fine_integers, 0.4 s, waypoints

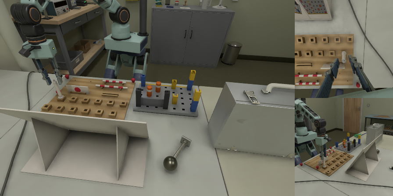R 608 -108 133, 1 0 -100, 39 -92 0, 38. Base. Camera 1093 473 533, -76 -18 -63, -26 97 3
60846,-10780,13272,-30775,-6288,-124,3829,0,0,0

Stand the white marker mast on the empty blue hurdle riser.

60856,-10704,11510,-30782,-6287,-173,3829,17,-8,0
